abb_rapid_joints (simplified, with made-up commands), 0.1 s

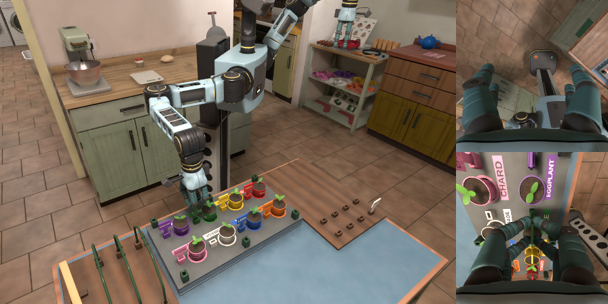R joints 91 142 -90 106 -90 91 -1, 101 -631 135, 0 0 -100, -82 58 0, 0, tips 19 -7 130, 19 8 130, -19 7 130, -19 -8 130. L joints 158 30 -127 80 -37 106 -51, 414 185 465, 0 0 -100, 0 -100 0, 112, tips 19 66 131, 19 -66 131, -19 -66 131, -19 66 131. Torso joints 686. Base. Camera 422 -1180 753, -30 77 -57, 93 37 1
T_ROB_R: MoveAbsJ [91.0,141.9,-89.8,105.5,-90.2,91.0,-1.1], v10, fine, tool0;
T_ROB_R: g_MoveTo 0.0;
T_ROB_R: Set_thumb [18.5,-6.9,130.3];
T_ROB_R: Set_index [18.6,8.2,130.3];
T_ROB_R: Set_middle [-18.6,7.3,130.1];
T_ROB_R: Set_ring [-18.6,-7.8,130.2];
T_ROB_L: MoveAbsJ [157.8,29.6,-126.9,80.0,-36.8,106.1,-51.4], v10, fine, tool0;
T_ROB_L: g_MoveTo 111.7;
T_ROB_L: Set_thumb [18.6,66.1,131.0];
T_ROB_L: Set_index [18.6,-66.1,131.0];
T_ROB_L: Set_middle [-18.6,-66.1,131.0];
T_ROB_L: Set_ring [-18.6,66.1,131.0];
Set_torso [686.4];
Set_base [0.0,0.0,0.0];

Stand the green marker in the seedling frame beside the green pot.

T_ROB_R: MoveAbsJ [91.0,142.0,-90.5,105.8,-90.9,90.2,-1.5], v30, fine, tool0;
T_ROB_R: g_MoveTo 0.1;
T_ROB_R: Set_thumb [18.5,2.3,126.1];
T_ROB_R: Set_index [18.6,-6.5,123.1];
T_ROB_R: Set_middle [-18.6,-6.7,123.5];
T_ROB_R: Set_ring [-18.6,6.0,123.3];
T_ROB_L: MoveAbsJ [157.9,29.7,-127.0,80.1,-36.8,106.1,-51.5], v10, fine, tool0;
